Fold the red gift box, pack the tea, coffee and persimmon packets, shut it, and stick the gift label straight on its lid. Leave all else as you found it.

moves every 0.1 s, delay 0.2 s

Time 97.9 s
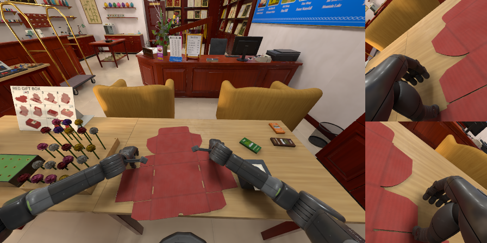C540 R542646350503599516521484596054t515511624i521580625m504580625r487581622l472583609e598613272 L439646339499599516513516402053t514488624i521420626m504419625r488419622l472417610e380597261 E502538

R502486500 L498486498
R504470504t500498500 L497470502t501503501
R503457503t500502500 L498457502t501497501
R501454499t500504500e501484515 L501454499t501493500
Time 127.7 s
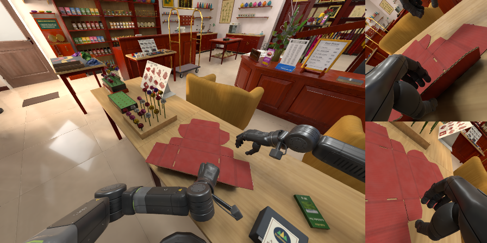C540 R572618335492599511441486580031t515524624i521570625m504570626r488571622l473572610e634567247 L532638311508596528454528416032t515477624i521430625m504430626r488430622l473428609e440620284 E502538

R498498495 L498499496 B502497503
B501498502
hold
R499499499
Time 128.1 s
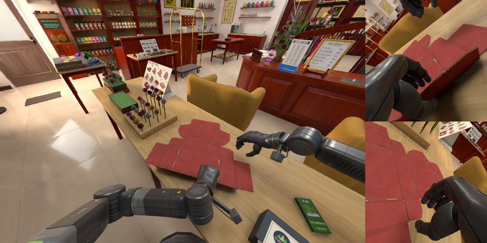C540 R572618333492599512442486580031t515524624i521570625m504570626r488571622l473572610e635567246 L531638309508596528453528416032t515477624i521430625m504430626r488430622l473428609e440620284 E502538

hold
hold
hold
Rt502501500i500502500
Rt522510500i500515501m500510502r500503501
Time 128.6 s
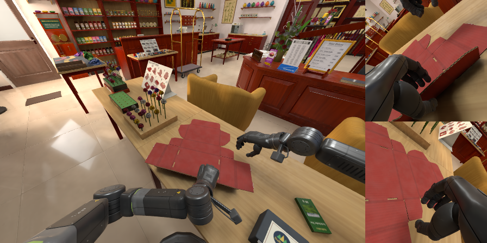C540 R572618333492599511442486580031t515524624i521570625m504570626r488571622l473572610e635567246 L531638310508596528453528416032t515477624i521430625m504430626r488430622l473428609e440621284 E502538

Rt545530489i503546493m500530503r499515503l497507499
Rt549549473i504557482m500562492r497545496l492524495
Rt528560458i504552474m501570476r496560483l489539485
Rt499554458i503527481r496554475l491537481
Rt486535472i501511490l496523485
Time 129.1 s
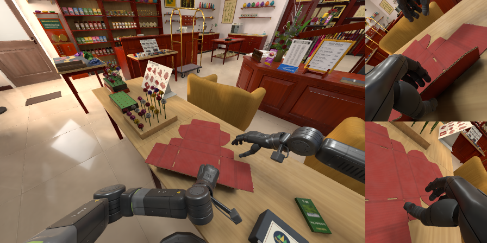C540 R572618333492599511442486581043t559549615i524612620m504603629r487589625l470581609e635567246 L531638310508596528453528416032t515477624i521430625m504430626r488430622l473428609e440621284 E502538

Rt489515489i501506494m500506493r499512489l499509493
Rt494505497i500505495r500504495l499506493
R505504503501499500500t497501501l499504496 Lt500496500i500504500m500505499r500504500l500504500
R520516509502497501500i500502497m500501499l499503496 Lm500506499r500505500l500505500
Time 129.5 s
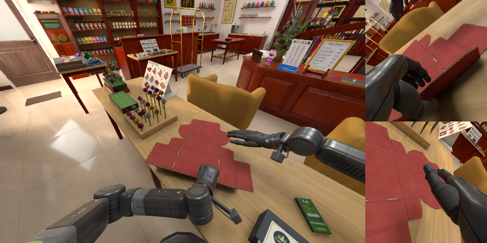C540 R572618333492599511442486581028t559603573i527641600m505652604r483643600l461619590e635567246 L531638310508596528453528416032t515477624i521430625m504430626r488430622l473428609e440621284 E502538

R535527516502495502500i500502498 Lt500496500i500505500m500506500r500505500l500505500
R542533519503494503500t501500500i500501498l500501498 Lt500497500i500505500m500505500r500505500l500505500
R542534520503494503500i500502498l500502498 Lt500497500i500505500m500504500r500505500l500505500
R542534520503494502500t499500500i500500499 Lt500497500i500505500m500505500r500505500l500505500
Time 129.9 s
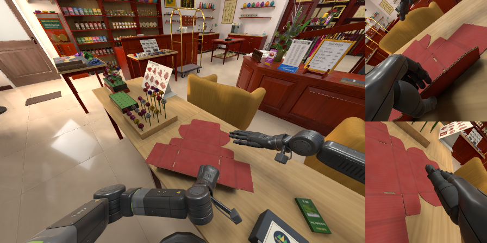C540 R579623336490599513440484578029t556604574i526643598m505653602r483645597l460621587e636568245 L532638310508596528453528416023t515473624i521434625m504436625r488434622l473432609e440621284 E502538

R541533520503494502500 Lt500497500i500505500m500505500r500505500l500505500
R541532519504494502500i500499501l499502498 Lt500497500i500505500m500505500r500505500l500505500
R540534519504493502500 Lt500496500i500505500m500505500r500505500l500505500
R534535521504492503500 Lt500496500i500505500m500505500r500505500l500505500
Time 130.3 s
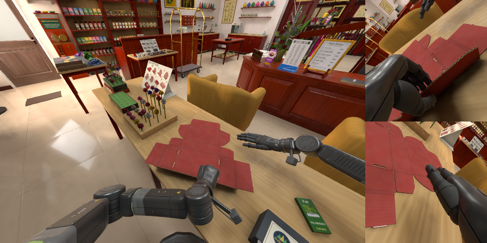C540 R595637344485598515434478572029t555604574i526644596m505653602r483645597l460623585e633574248 L531638310508596528453528416014t515470624i521440625m504442625r488440622l472439609e440621284 E502538

R522536521504492504500 L499498500500500499500t500496500i500505500m500505500r500505500l500505500
R504537520505491504500 L497491501498500497500t499496500i500505500r500504500
R489536519505490504500 L495483503497500494500t499496500
R484526514504492503500 L493477504496500492500t500493498i499504498m501502499r500505500l500505500
